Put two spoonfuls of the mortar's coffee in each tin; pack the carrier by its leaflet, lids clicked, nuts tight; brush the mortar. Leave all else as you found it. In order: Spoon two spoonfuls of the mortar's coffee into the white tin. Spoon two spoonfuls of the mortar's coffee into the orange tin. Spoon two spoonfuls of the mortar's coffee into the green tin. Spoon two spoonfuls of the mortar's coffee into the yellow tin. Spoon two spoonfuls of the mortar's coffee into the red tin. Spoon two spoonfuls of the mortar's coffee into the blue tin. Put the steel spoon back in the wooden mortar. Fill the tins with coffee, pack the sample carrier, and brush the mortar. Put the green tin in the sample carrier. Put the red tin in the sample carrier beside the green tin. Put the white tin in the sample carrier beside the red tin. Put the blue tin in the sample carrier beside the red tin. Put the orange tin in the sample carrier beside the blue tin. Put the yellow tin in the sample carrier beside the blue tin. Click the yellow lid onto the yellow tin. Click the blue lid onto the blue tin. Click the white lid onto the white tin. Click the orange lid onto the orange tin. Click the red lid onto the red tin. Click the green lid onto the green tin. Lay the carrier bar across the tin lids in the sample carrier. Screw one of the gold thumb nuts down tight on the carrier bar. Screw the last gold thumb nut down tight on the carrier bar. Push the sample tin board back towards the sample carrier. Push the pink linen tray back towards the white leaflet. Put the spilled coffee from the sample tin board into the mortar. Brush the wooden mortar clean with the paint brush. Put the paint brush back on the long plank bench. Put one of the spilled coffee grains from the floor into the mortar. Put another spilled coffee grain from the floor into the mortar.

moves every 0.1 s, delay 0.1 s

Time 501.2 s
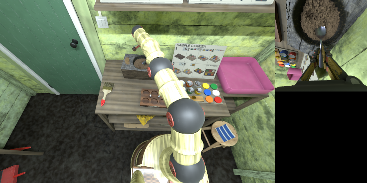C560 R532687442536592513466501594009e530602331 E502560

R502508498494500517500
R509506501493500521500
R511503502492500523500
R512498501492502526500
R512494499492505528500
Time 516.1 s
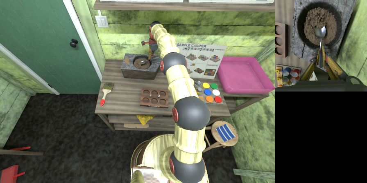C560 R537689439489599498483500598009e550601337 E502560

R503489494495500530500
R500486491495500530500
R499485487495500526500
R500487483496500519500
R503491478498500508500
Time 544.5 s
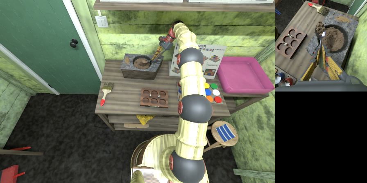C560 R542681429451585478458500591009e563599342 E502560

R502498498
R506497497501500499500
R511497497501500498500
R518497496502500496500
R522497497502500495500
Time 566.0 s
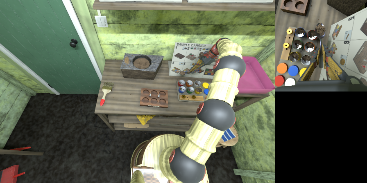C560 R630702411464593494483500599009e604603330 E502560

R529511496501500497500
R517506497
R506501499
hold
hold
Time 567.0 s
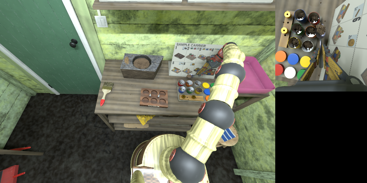C560 R642708410467594495483500599009e608609330 E502560

hold
hold
hold
R501498493500500499500
R503498486501500497500
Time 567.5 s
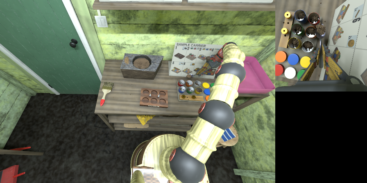C560 R642707409467594495483500599009e608609330 E502560

R506498479501500495500
R507497476501500493500
R505497479501500490500
R501496485502500488500
R496495492502500485500
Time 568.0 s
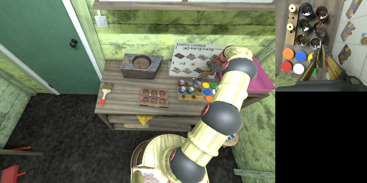C560 R645708399482598498483499599009e604592322 E502560

R494494496502500483500
R492491498503500481500
R491490498503500481500
R490488498503500482500
R489488498503500482500
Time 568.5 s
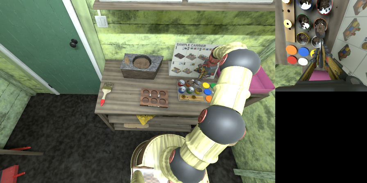C560 R642705398512599502483500599009e593580318 E502560

R489487498503500482500
R488487497502500483500
R488487497502500483500
R488488498503501483500
R487489498503501483500
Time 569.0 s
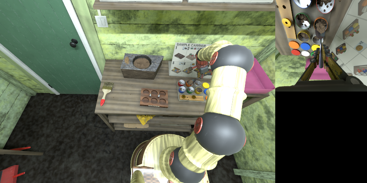C560 R636698397546589508483500599009e576572313 E502560

R487488498503500483500
R488488497502500485500
R489488497502500486500
R491488498502500487500
R492488498502500489500
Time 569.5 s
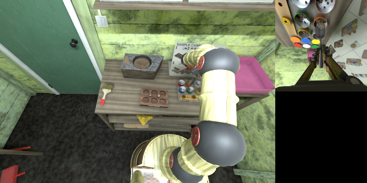C560 R631693396567574512483500599009e568573310 E502560

R493488498502500491500
R494490498502500492500
R497494498
hold
hold
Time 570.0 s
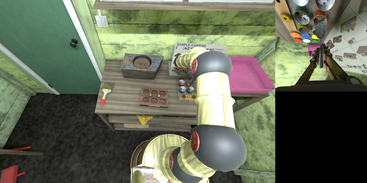C560 R628689396576564514483499598009e563574309 E502560

hold
hold
hold
R501498499
hold
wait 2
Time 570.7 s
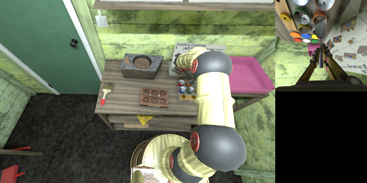C560 R628689396576564514483499598009e563574309 E502560

R500490499
R498481500500500499500
R486473503
R472471506500500499500
R457473511500499499500
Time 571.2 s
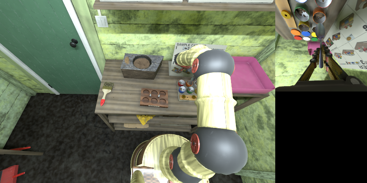C560 R624681397576563514482499598009e559570306 E502560

R447478515500498498500
R442480517500498498500
R441481516500498498500
R442480516501498498500
R443482516501498498500
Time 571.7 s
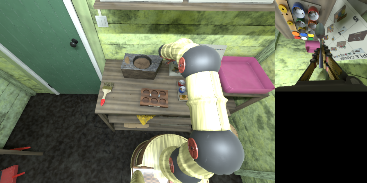C560 R598670405578561517479500598009e549568307 E502560

R442485517500497499500
R442487517500497499500
R442489517501498498500
R442492517501498498500
R442494517501497498500
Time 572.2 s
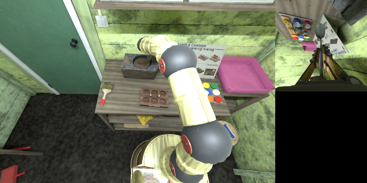C560 R563663416579557521475499597009e531573313 E502560

R442496517501497498500
R442499516501497498500
R442501517
R441502517501497499500
R441503517501497498500
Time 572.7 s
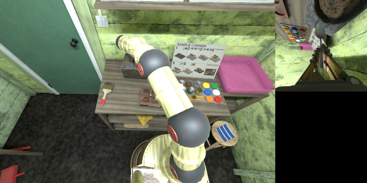C560 R530662426580555525471500596009e514585321 E502560

R443503516501497498500
R447505515501497498500
R464510510
R484516504501498499500
R500516501
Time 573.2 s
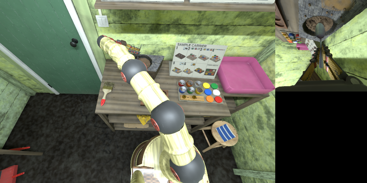C560 R505667434581552528467500595009e501603327 E502560

R507513499
R509511499
R509509500
R510510500
R511509500
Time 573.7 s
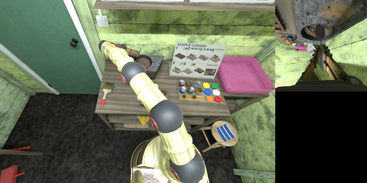C560 R507675435581551529466500594009e502605328 E502560

R512505500
R513500501
R514495501
R514490500
R510480500
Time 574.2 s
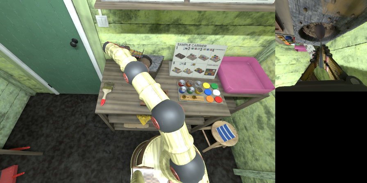C560 R513677436581551529466500594009e505603328 E502560

R504472501
R488472504
R474481506
R473495506
R482506505
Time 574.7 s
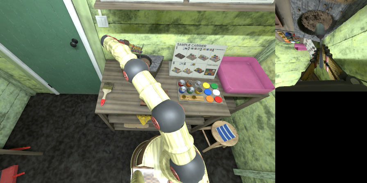C560 R507666439580552529467500594009e501605330 E502560

R494512501
R502513498
R507511496
R509510497
R510510497
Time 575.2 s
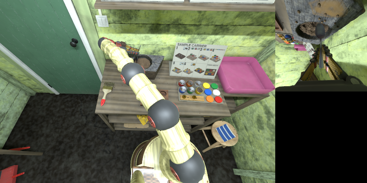C560 R506673439581551529466500594009e501609330 E502560

R510510497
R511507496
R512502496
R514498496
R515495496
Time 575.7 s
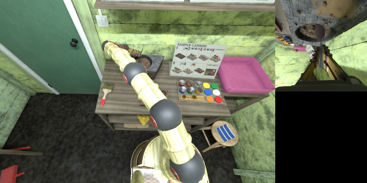C560 R511677438581551529466500594009e504607329 E502560

R513484496
R511475497500500501500
R518475499499500503500
R529483500498501505500
R539491502497501506500
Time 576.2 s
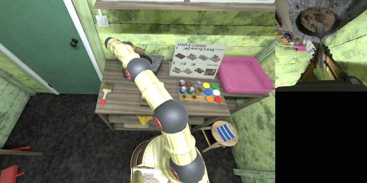C560 R519669438579554529466500594009e511596328 E502560

R543495504497500507500
R540498503498500506500
R532500501499500504500
R514504498500500501500
R498505496501500498500
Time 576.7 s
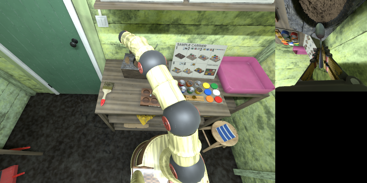C560 R538669440574562526467500594009e520589327 E502560

R491506495
R490506495
R492504495
R493504494
R492504495
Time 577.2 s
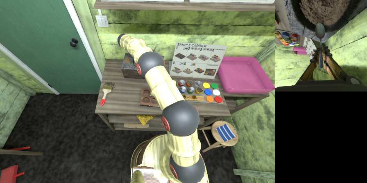C560 R534673438575561527466500594009e518592327 E502560

R491505495
R490505495
R492504495500500501500
R497505497498500506500
R504507500496500513500
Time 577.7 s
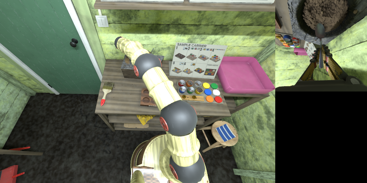C560 R528676436574562526466500594009e516593327 E502560

R511509502493500520500
R513510503492500523500
R509506502495500516500
hold
R499498498500500501500
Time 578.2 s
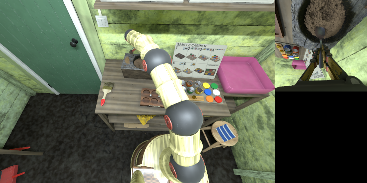C560 R532682437553583519467500594009e524588328 E502560

hold
R502498499500500501500
R507504500496500509500
R510511501493500519500
R505510501494500518500
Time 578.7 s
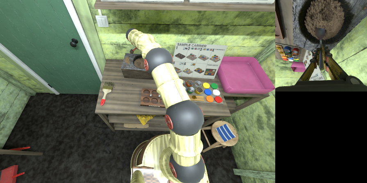C560 R533683438545588516467500594009e530588330 E502560

R497503498497500510500
R495503497497500510500
R500508498494500516500
R509507501492500522500
R513503504492500525500
